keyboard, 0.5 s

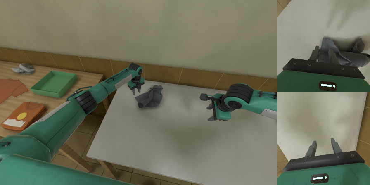R 363 522 352, 4 96 29, 15 -29 94, 50. L -18 658 635, 2 100 1, 85 -2 53, 35. Base. Head 12 46. Camera 1543, 0 72 69, 100 0 0

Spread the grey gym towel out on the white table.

L> d2 f37 w6 i1 e1 l2
